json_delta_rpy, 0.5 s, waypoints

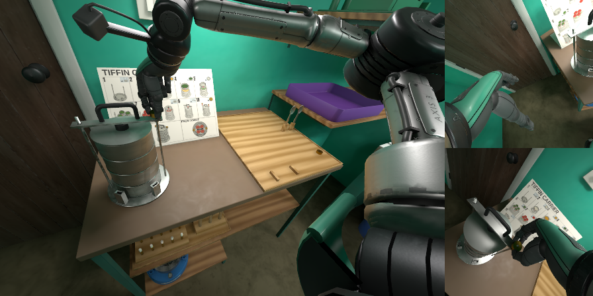R 541 -137 248, -2 1 -100, 100 10 -1, 18, tips 15 31 124, 24 62 126, 6 65 126, -10 40 64, -21 39 57. L 459 244 282, 0 0 -100, -100 0 0, 96, tips 15 12 123, 21 -106 124, 4 -106 125, -13 -107 122, -28 -104 102. Base. Head -35 29. Camera 163 -52 439, 60 -50 -62, -56 -82 12

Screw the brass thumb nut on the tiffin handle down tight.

{"right": {"position": {"x": 1.0, "y": 0.4, "z": -0.6}, "rotation": {"roll": -1.2, "pitch": -0.5, "yaw": -63.9}, "grip": 0.03, "thumb": {"thumb_x": 1.8, "thumb_y": 15.7, "thumb_z": -5.5}, "index": {"index_x": -2.3, "index_y": -9.0, "index_z": -3.3}, "middle": {"middle_x": -0.4, "middle_y": -11.0, "middle_z": -4.8}, "ring": {"ring_x": 0.1, "ring_y": -0.1, "ring_z": -5.4}, "little": {"little_x": 0.5, "little_y": 0.0, "little_z": -3.7}}, "left": {"position": {"x": -0.4, "y": -0.1, "z": 0.1}}, "base": {"forward": -0.1, "left": -0.1, "turn_left": 0.0}, "head": {"pan": 0.1, "tilt": 0.0}}
